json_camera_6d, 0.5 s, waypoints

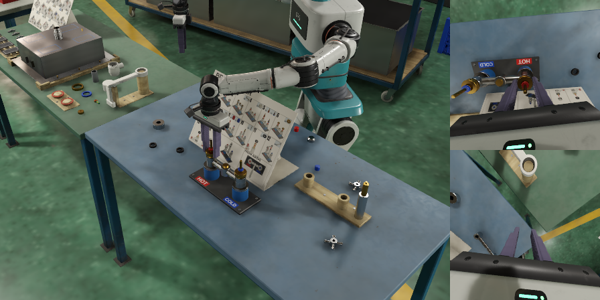R -190 -459 2200, 0 79 61, 11 -60 79, 32. L -48 3 1716, 0 80 61, -72 -42 55, 40. Base. Camera 1168, 0 -79 -61
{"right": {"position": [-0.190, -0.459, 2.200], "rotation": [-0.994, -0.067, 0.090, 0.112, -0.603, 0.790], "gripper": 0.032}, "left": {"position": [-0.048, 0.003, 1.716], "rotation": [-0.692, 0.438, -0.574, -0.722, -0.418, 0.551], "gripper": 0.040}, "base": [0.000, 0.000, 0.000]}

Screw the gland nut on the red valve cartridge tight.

{"right": {"position": [-0.190, -0.459, 2.200], "rotation": [-0.994, -0.067, 0.090, 0.112, -0.604, 0.789], "gripper": 0.032}, "left": {"position": [-0.048, 0.003, 1.716], "rotation": [-0.990, 0.085, -0.111, -0.140, -0.600, 0.787], "gripper": 0.051}, "base": [0.000, 0.000, 0.000]}
